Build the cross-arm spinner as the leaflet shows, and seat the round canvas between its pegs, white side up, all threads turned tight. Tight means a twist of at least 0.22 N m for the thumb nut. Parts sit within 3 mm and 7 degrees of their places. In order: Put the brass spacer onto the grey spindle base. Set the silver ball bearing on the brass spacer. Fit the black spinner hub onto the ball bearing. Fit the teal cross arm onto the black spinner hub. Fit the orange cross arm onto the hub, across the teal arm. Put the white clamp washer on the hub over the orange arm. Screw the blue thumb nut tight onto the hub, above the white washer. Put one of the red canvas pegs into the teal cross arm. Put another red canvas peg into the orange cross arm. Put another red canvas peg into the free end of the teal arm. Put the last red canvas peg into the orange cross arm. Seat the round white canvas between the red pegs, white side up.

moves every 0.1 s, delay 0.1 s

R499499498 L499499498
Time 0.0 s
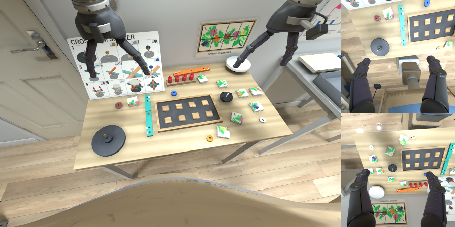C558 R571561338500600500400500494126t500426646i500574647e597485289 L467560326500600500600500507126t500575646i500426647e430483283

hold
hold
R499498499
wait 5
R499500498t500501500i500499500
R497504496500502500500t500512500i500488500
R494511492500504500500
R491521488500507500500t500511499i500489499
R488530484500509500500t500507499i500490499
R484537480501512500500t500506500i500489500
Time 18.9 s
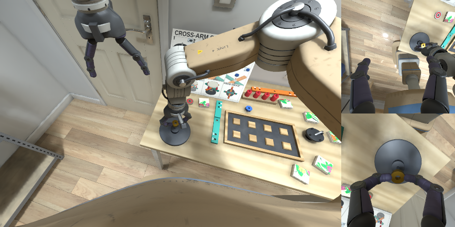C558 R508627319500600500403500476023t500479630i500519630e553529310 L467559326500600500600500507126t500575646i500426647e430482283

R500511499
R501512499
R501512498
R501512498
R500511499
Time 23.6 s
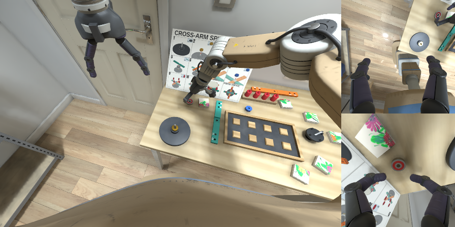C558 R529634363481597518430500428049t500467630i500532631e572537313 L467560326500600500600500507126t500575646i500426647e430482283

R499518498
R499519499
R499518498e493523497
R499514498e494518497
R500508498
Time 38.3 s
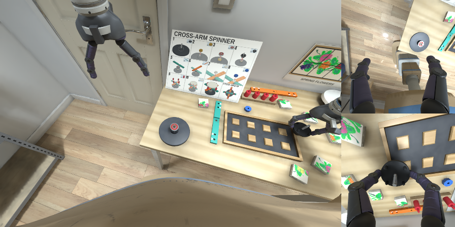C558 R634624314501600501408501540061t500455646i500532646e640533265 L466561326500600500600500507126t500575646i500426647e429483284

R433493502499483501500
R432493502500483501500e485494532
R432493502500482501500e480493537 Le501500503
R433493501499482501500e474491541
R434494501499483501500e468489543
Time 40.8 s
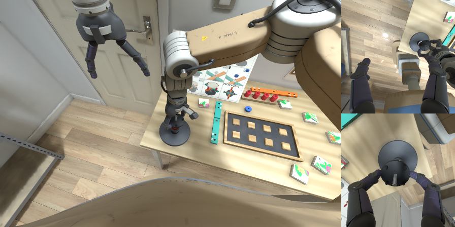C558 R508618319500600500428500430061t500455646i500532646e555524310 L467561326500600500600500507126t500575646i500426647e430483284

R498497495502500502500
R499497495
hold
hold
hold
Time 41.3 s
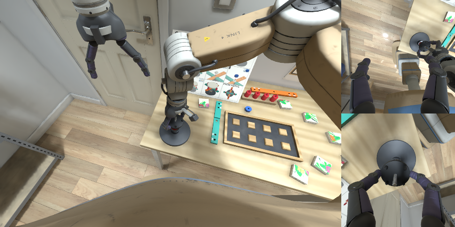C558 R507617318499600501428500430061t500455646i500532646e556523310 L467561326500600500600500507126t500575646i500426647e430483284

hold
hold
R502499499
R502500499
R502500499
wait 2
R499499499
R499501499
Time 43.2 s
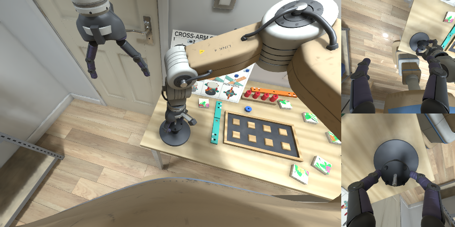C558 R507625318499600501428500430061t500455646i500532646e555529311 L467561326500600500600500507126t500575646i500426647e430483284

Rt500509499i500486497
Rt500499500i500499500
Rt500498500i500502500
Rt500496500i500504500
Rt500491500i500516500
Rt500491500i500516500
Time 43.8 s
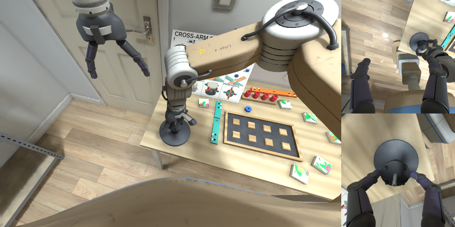C558 R507625318499600501428500430068t500451646i500535647e555529311 L467561326500600500600500507126t500575646i500426647e430483284

Rt500497500i500512500
Rt500504500
R501494499t500506500i500501500
R501485499
R501472499
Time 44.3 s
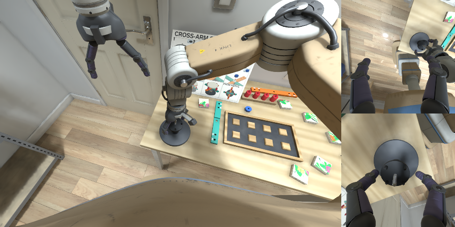C558 R507623318499600501428500430083t500449646i500549647e555527311 L467561326500600500600500507126t500575646i500426647e430483284

R500458499t500501500
R510461502499501499500
R528477507499502499500
R545498511499502500500e539494504
R556513514499503500500e548505505
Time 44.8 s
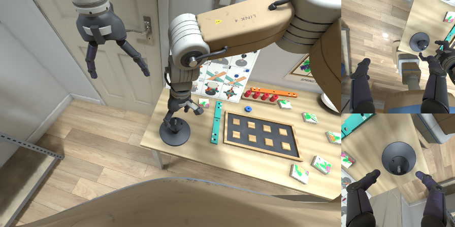C558 R517609321499600501427500432082t500450646i500549647e566518311 L467561326500600500600500507126t500575646i500426647e430483284

R562521516499503499500e550511503
R563523516500503499500e550515500
R562523516500503499500e547512496
R559521515500503499500
R554521514500503499500
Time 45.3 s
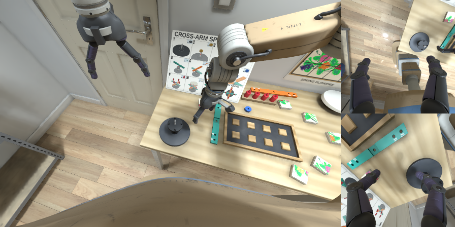C558 R548621329500600500423500436082t500450646i500549647e590523310 L467561326500600500600500507126t500575646i500426647e429483284

R545519511
R531519507500502499500
R514517503
R504512500
R499505499
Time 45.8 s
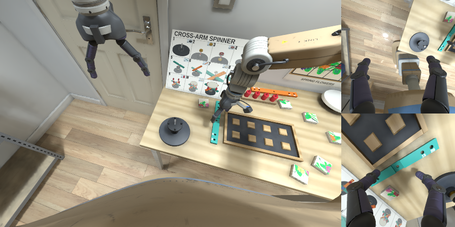C558 R562631333500600500422500438082t500450646i500549647e598530308 L467560326500600500600500507126t500575646i500426647e429483284

hold
hold
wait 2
R499498499
R498498499
R498498499
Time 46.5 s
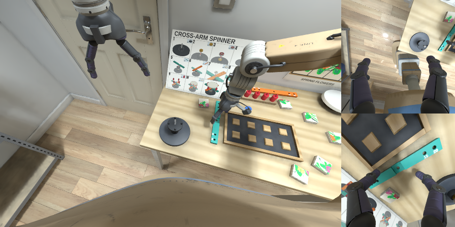C558 R561631333501600500422500438082t500450646i500549647e598530308 L467560326500600500600500507126t500575646i500426647e429483284

hold
R499498499
hold
Rt500504500i500496500
hold
Rt500504500i500496500
Ri500495500
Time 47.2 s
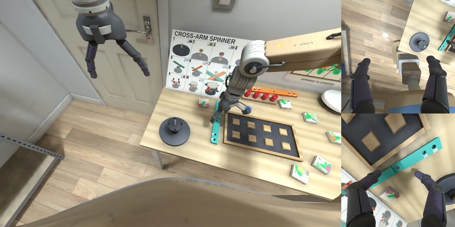C558 R561631333501600500422500438075t500454646i500546647e598530309 L467560326500600500600500507126t500575646i500426647e429483284

Rt500502500i500495500
Ri500495500
Rt500503500i500495500
Rt500505500i500495500
Ri500495500
Rt500505500i500495500
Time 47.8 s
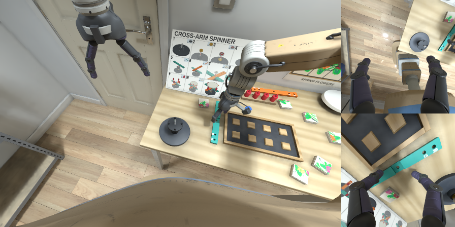C558 R561631333501600500422500438062t500460646i500538647e598530309 L467560326500600500600500507126t500575646i500426647e429483284

Rt500505500i500495500
Rt500505500i500495500
Rt500505500i500495500
Rt500505500i500495500
Rt500505500i500494500
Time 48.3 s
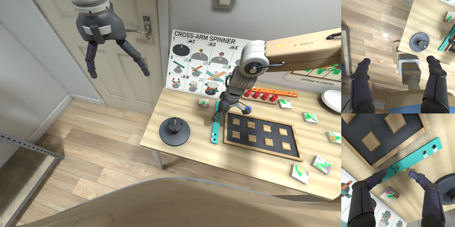C558 R561631333501600500422500438046t500467646i500530647e598530309 L467560326500600500600500507126t500575646i500426647e429483284

Rt500505500i500494500
Rt500505500i500494500
Rt500505500i500494500
Rt500505500i500494500
Rt500505500i500494500
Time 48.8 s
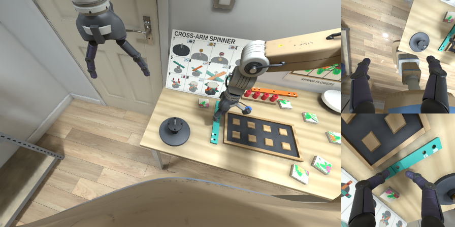C558 R561631333501600500422500438030t500475646i500522647e598530309 L467560326500600500600500507126t500575646i500426647e429483284

Rt500505500i500494500
Rt500505500i500494500
Rt500505500i500494500
Rt500505500i500494500
Rt500505500i500494500
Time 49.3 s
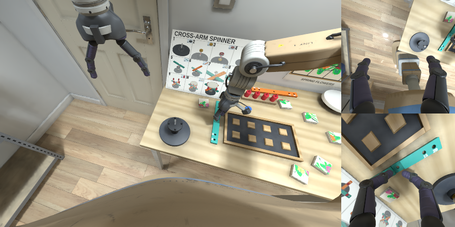C558 R561631333501600500422500438016t500482646i500514647e598530309 L467560326500600500600500507126t500575646i500426647e429483284

Rt500505500
Rt500505500
Rt500505500
Rt500502499i500495498
Rt500506497i500488495
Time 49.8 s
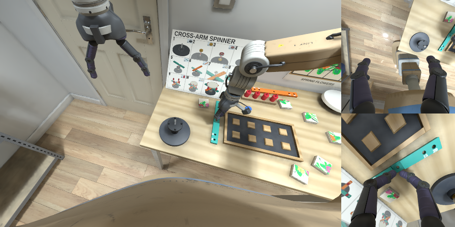C558 R561631333501600500422500438004t500489646i500510647e598530309 L467560326500600500600500507126t500575646i500426647e429483284

Rt500501500i500499500
Ri500503501
hold
hold
hold
hold
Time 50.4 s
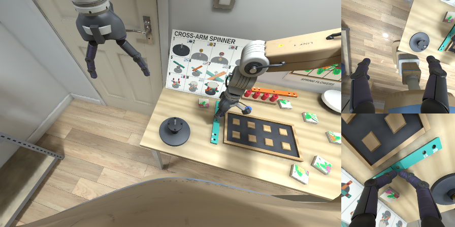C558 R561631333501600500422500438003t500490646i500509646e598530309 L467560326500600500600500507126t500575646i500426647e429483284

hold
hold
hold
R499498499500500501500
hold
hold
hold
hold
R499499499
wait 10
R499499499
hold
hold
hold
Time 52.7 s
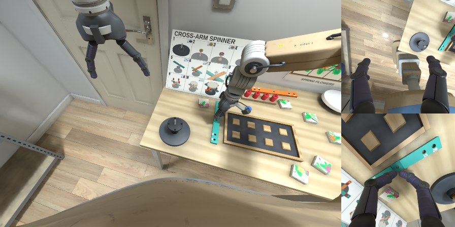C558 R561631333500600500422499438003t500490646i500509646e598530308 L467560326500600500600500507126t500575646i500426647e429483284

hold
R499502499498499503500
R499505498495499506500
R499508498493499508500
R498508498493500509500
R498509498494500509500
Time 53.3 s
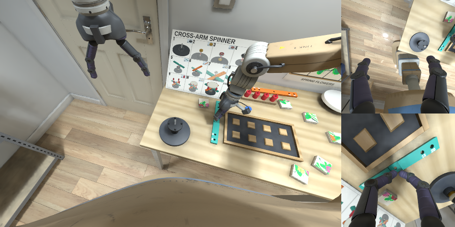C558 R560634333490599491423486438003t500490646i500509646e600533308 L467560326500600500600500507126t500575646i500426647e429483284

R498508498495500508500
R498506497497500504500
R498504497
R498504498
R499504499500500500500
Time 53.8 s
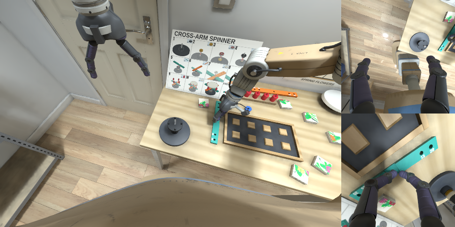C558 R559638332483598486424478439003t500490646i500509646e600537307 L467560326500600500600500507126t500575646i500426647e429483284

R499504499
R499504499
hold
hold
Ri500501502
R498502500
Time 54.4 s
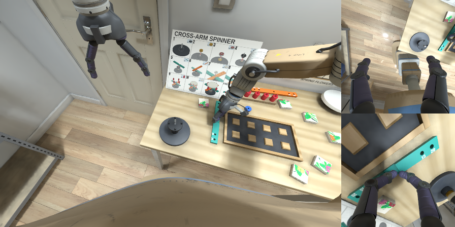C558 R559639333482597485424477439003t500490646i500509645e600538308 L467561326500600500600500507126t500575646i500426647e430483284

R497502501
R494501502i500501503
R492501502
R490500502
R490500502i500504503
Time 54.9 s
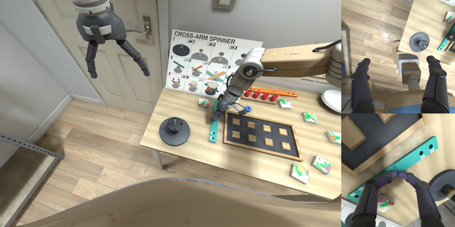C558 R556639334482597486424477439000t500490646i500507646e597538309 L467561326500600500600500507126t500575646i500426647e430483284

R492501501i500505503
R495501500
R497501499i500506502
hold
Ri500506502
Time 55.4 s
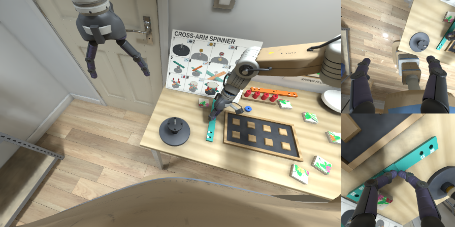C558 R554638335483597486424477439002t500490646i500508646e595538309 L467560326500600500600500507126t500575646i500426647e429483284

Ri500506502
hold
Ri500506502
R499498499
R499496498
R499493498501500499500i500504502
R499488497503500496500i500498499
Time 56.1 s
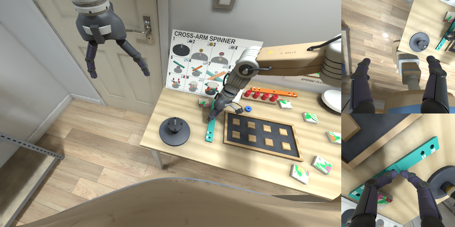C558 R554638334483598486424478438008t500490646i500514648e596537309 L467560326500600500600500507126t500575646i500426647e429483284

R499484497506500492500i500496498
R498482498508500490500
R498483498508500490500i500497499
R498486498507500492500
R499489498505500494500
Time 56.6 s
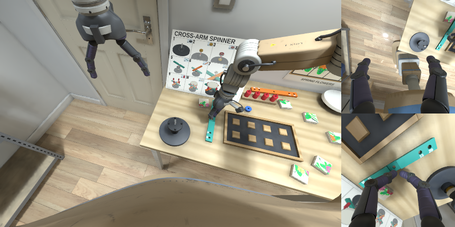C558 R554630334497600498422497437004t500490646i500510647e594531310 L467560326500600500600500507126t500575646i500426647e430483284

hold
R500497499
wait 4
R499499498
hold
hold
hold
R501498501500505500500t500488500i500512500
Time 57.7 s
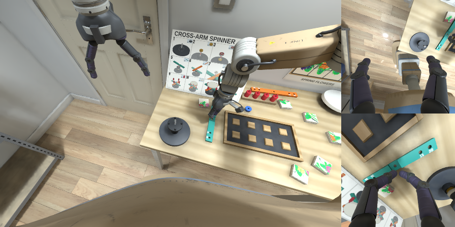C558 R554629334500600500422500437003t500490646i500510647e593530310 L467560326500600500600500507126t500575646i500426647e429483284

R502497503500511500500t500479500i500521500
R502495505500519500500
R503494508500526500500t500489500
R504493510500533500500i500505500
R506493512500537499500
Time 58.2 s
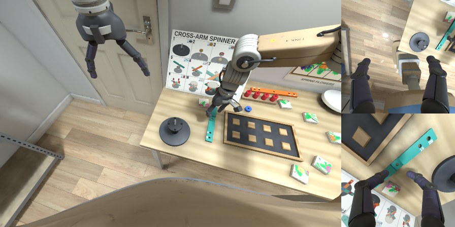C558 R555628337500600500407500463043t500470646i500529647e594531310 L467560326500600500600500507126t500575646i500426647e429483284

R506493512500536499500
R505494511500534500500e496500502
R503498509501529500500e496503500
R503502507501523500500e496506502
R502508503500513500500
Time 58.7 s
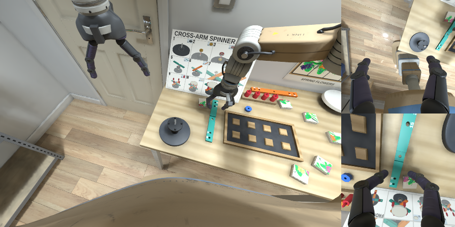C558 R558626343500600500402500521044t500469646i500530647e593533310 L467561326500600500600500507126t500575646i500426647e429483284

R501511500500506500500
R499507499
hold
hold
hold
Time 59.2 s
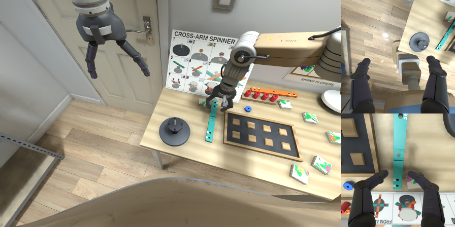C558 R558630344500600500404500529044t500469646i500530647e592535310 L467561326500600500600500507126t500575646i500426647e429483284

R500498499
hold
R500498500
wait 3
R500505498
R499512498
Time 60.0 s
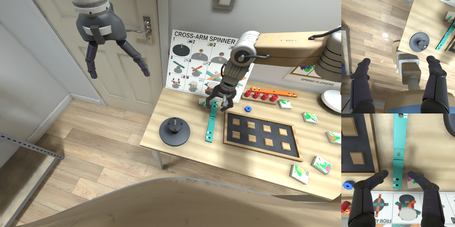C558 R559631344500600500404500529044t500469646i500530647e592536310 L467561326500600500600500507126t500575646i500426647e429483284

R499518498
R499519498500501500500
R499518498
R500515498
R499508498
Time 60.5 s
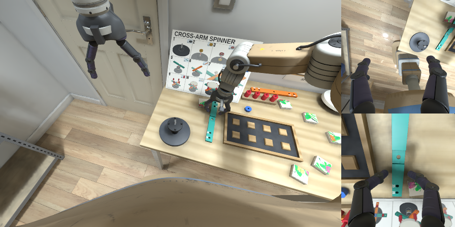C558 R558640344500600500405500530044t500469646i500530647e590542310 L467561326500600500600500507126t500575646i500426647e429483284

hold
hold
Ri500501500
Rt500505500i500495500
hold
Rt500505500
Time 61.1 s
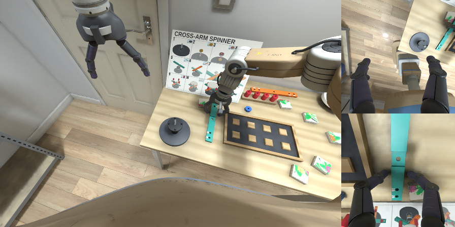C558 R558641344500600500405500530040t500471646i500528647e590543310 L467561326500600500600500507126t500575646i500426647e429483284

Rt500505500i500495500
Rt500505500i500495500
Rt500505500i500495500
Rt500505500i500495500
Rt500506498i500492497
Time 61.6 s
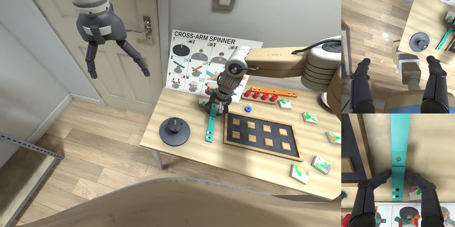C558 R558641344500600500405500530026t500479646i500521647e590543310 L467561326500600500600500507126t500575646i500426647e429483284

Rt500518492i500473488
Rt500530484i500457475
R500497499t500533481i500454470
R500490499t500532482i500454470
R499480498t500531483
R498468498500501500500
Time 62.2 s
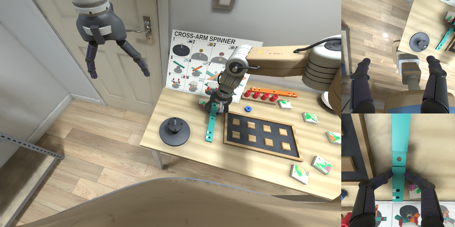C558 R558636344500600500405500530023t500481645i500521646e591541310 L467561326500600500600500507126t500575646i500426647e429483284

R494460496500502500500
R485456493499505500500e495471503
R474458488498508500500e486468504
R464459484498511500500e477467503
R457457482498513501500e472467502
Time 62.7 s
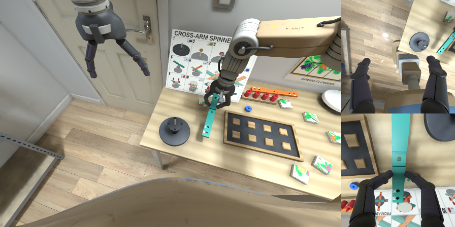C558 R547615339499600499410500543023t500481645i500521646e588525311 L467560326500600500600500507126t500575646i500426647e429483284

R454464479497514501500e469473501
R450469478497516502500e464477500
R447481476497517502500e463487500
R448491477497517502500e464499501
R455500480498515502500e468506501
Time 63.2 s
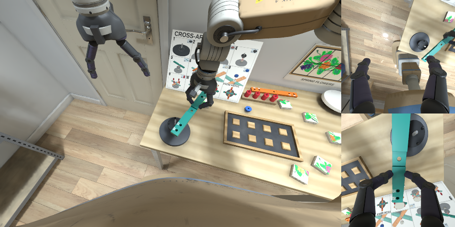C558 R524605330497600495423500564023t500481645i500521646e572516311 L467561326500600500600500507126t500575646i500426647e430483284

R465505484499512502500
R480510490
R492511495499502501500
R499508498
hold
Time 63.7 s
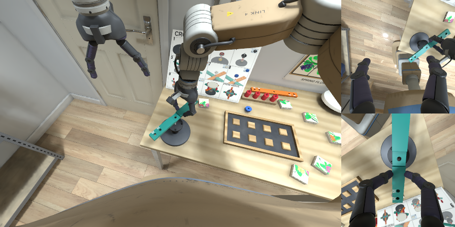C558 R514610325495600494430500572023t500481645i500521646e565520311 L467560326500600500600500507126t500575646i500426647e430483284

hold
hold
hold
hold
R501499499
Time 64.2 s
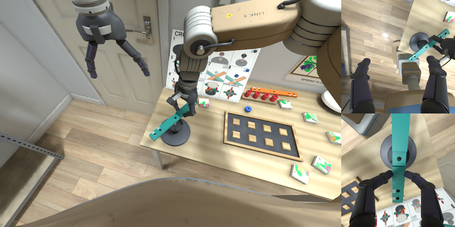C558 R514610325494600494430500572023t500481645i500521646e565521312 L467560326500600500600500507126t500575646i500426647e430483284

hold
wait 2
R501500498501501500500
R501503497
R501506498501501500500
R501508499
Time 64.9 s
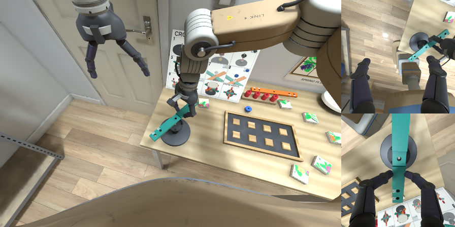C558 R514612325495600495431500572023t500481645i500521646e565522312 L467560326500600500600500507126t500575646i500426647e430483284

R500511499
R500514498
R500516499
R500515499
R500511499
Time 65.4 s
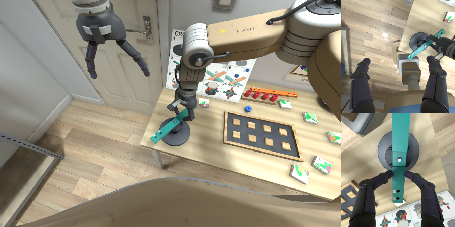C558 R514619325495600495431500573023t500481645i500521646e564527312 L467561326500600500600500507126t500575646i500426647e430483284

R500506499
hold
hold
hold
Rt500516494i500473489
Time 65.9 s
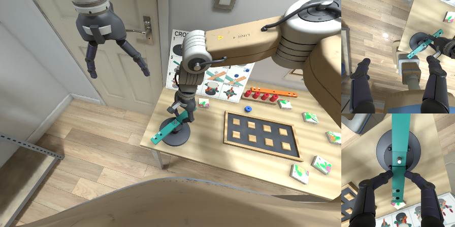C558 R514621325495600496431499573023t500481645i500521646e564528312 L467560326500600500600500507126t500575646i500426647e430483284

Rt500501500i500499500
Rt500498500i500502500
Rt500496500i500504500
Rt500492500i500507500
Rt500490500i500508500
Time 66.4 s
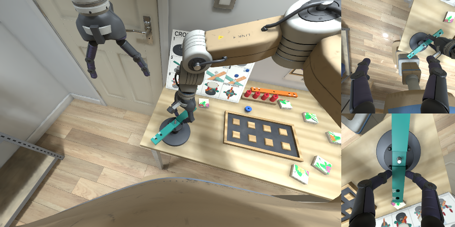C558 R514621325494600495431499573032t500476645i500525646e564528312 L467561326500600500600500507126t500575646i500426647e430483284

Rt500493500i500506500
Ri500502500
R501494498
R501486498
R502475499t500500501
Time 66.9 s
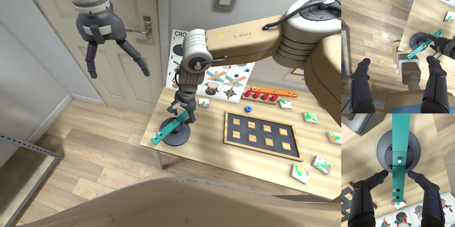C558 R514618325494600495431499573044t500469645i500530646e565527312 L467561326500600500600500507126t500575646i500426647e430483284

R506465498500498499500
R518467496500495499500e516475497
R536481493500490499500
R552494491500486499500
R561500490501483499500
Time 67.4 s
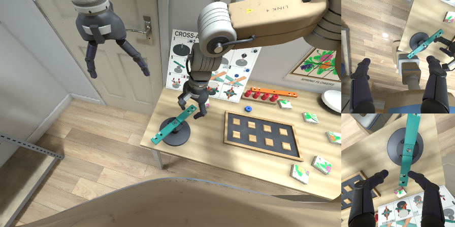C558 R528608323496600496423500563044t500469646i500530646e578518311 L467560326500600500600500507126t500575646i500426647e430483284

R563502489501482499500
R564503488501482499500e552495485
R563503489501482498500e551495481
R563502489501482498500
R564502489501481499500
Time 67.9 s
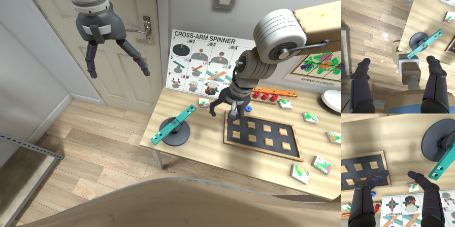C558 R563609318498600498405499533044t500469646i500530646e606516303 L467560326500600500600500507126t500575646i500426647e429483284

R563502489501481499500
R562502489501482499500
R559502489501483498500
R555501490501484499500e533507464
R546501491501486499500e526505468
